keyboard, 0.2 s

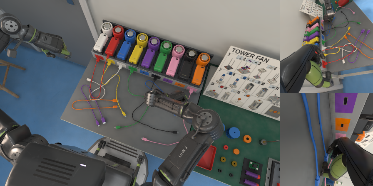R 237 949 243, 62 63 -46, 59 1 81, 14, tips 16 26 106, 17 68 107, 6 43 74, -10 40 66, -21 39 60. L -351 729 411, 0 100 0, -100 0 8, 25, tips 16 -19 107, 16 -75 108, 7 -44 74, -10 -40 66, -21 -39 59. Base. Camera 951, 1 95 32, 100 -1 0

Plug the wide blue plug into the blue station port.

R> x1 thumb 0 3 0 index 0 -3 0
